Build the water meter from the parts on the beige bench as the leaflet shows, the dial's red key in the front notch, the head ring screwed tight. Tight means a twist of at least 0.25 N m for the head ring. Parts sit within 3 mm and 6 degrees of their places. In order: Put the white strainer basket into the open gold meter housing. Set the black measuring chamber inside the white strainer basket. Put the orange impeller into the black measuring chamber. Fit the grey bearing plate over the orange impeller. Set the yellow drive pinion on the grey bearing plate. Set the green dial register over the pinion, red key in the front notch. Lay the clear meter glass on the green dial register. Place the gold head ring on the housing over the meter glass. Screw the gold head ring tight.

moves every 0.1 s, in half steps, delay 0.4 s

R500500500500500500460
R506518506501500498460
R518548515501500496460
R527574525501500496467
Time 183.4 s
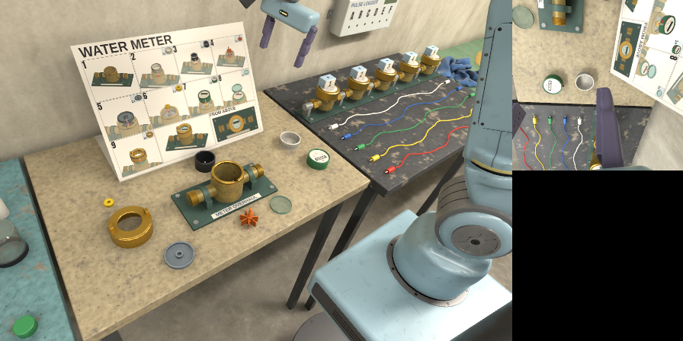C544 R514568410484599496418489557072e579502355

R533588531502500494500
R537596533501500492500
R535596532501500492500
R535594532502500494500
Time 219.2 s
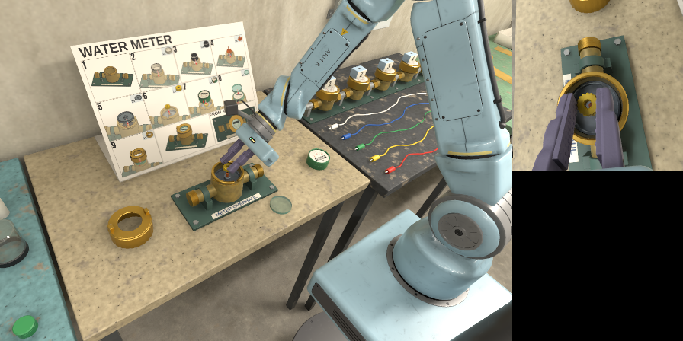C544 R498621378436562454441500581019e566518385

R500514500
R500512500
R500510500
R500508500
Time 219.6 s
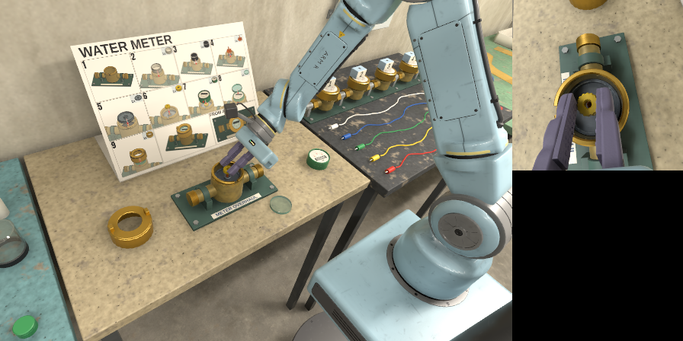C544 R498624378436562453441500581019e565520386

R500506500
hold
hold
R500504500500500500510
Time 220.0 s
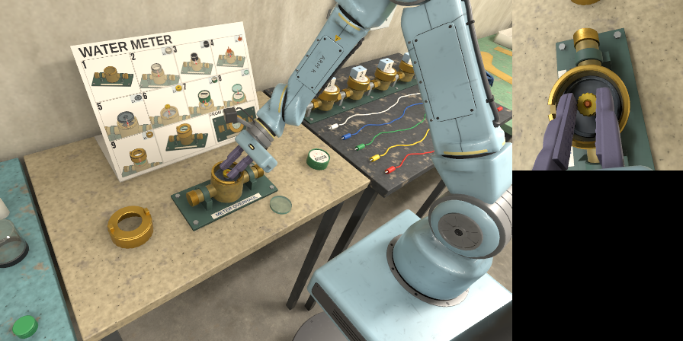C544 R498626378436562454441500581019e564521388

R500504500500500500505
hold
hold
hold
hold
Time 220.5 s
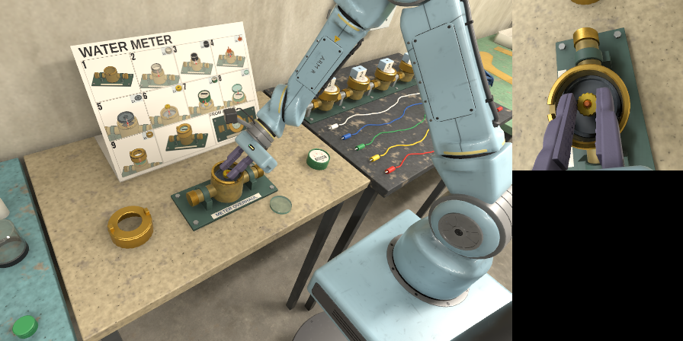C544 R498627378436561453441500581025e564522388

R505480504506496500500
R509466510513492498540
R517472511523484500540
R523488513536474500540
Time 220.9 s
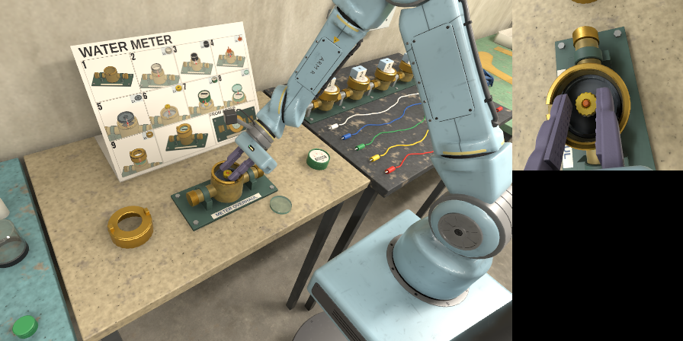C544 R498627378436561453441500581024e564522388

R529496513546466497533
R533500514548460496500
R539502516551452495500
R541504517550448492500
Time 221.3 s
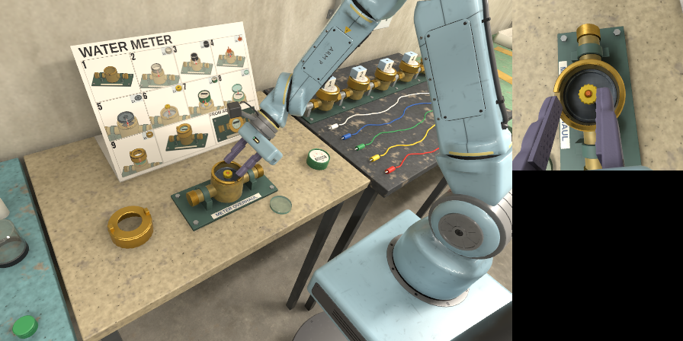C544 R501621380442569457431486572047e568516382

R540506514548446490500
R541508515545444487500
R541508515542442483500
R543510516541440481500
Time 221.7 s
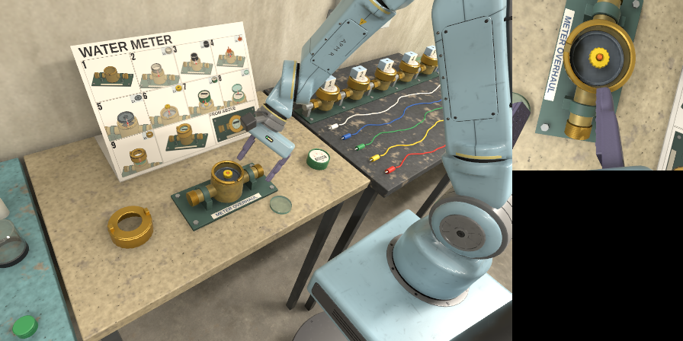C544 R510622384458585469412469535067e571511374

R544510514535438479500
R546510514532438477500
R547512517528438474500
R547514517525436471500
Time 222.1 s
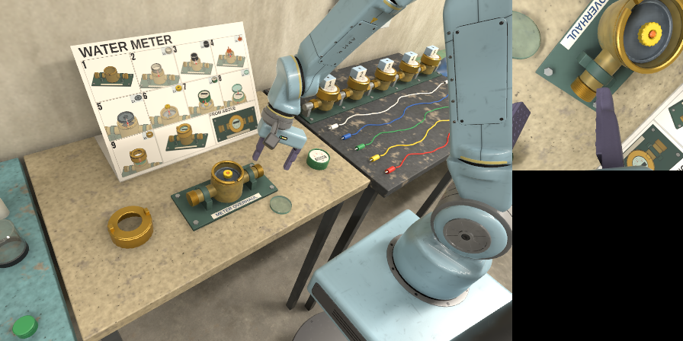C544 R519623387479596484404476484067e570508366

R548514515522438468500
R550512516519438464500
R549510518514438462500
R550512520510438459500
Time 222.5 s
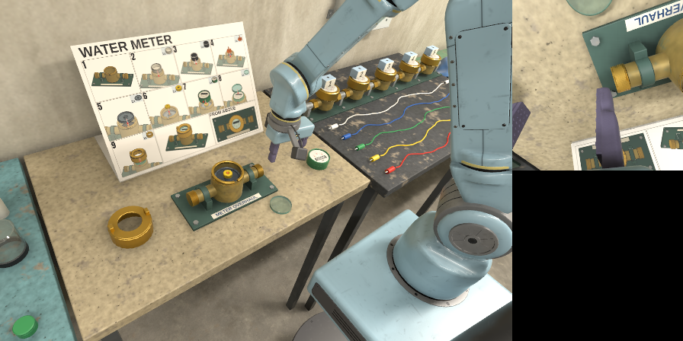C544 R529626390500600500421501439067e566508361

R553512519509440458500
R551510518505442457500
R550508520500444453500
R549508522499446451500
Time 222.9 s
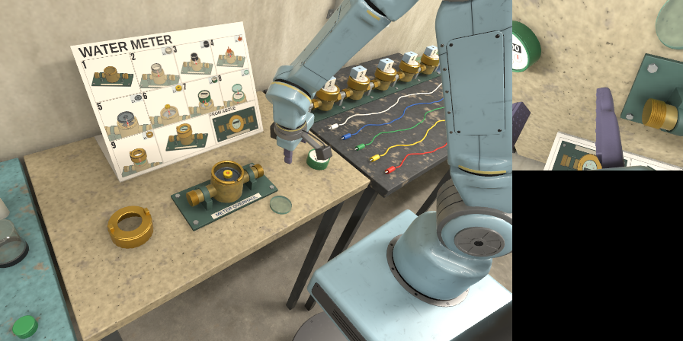C544 R539628394523596517461525411067e561510357

R549506522496448447500
R548506521493452449500
R543508522492458452500
R538508518490464456500
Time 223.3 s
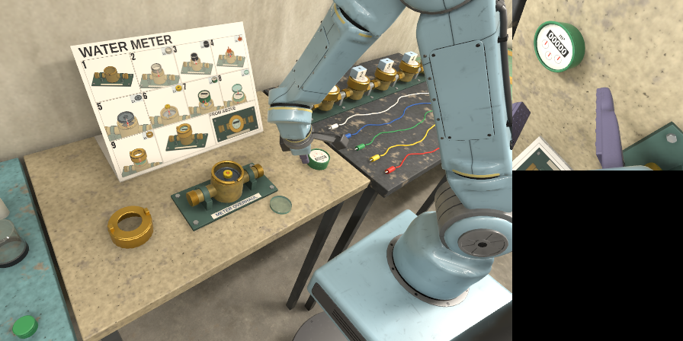C544 R550630399544584532511530405067e554514355

R529508515491470461500
R521510512493476466500
R512506507496488482500
R506502502498496493500
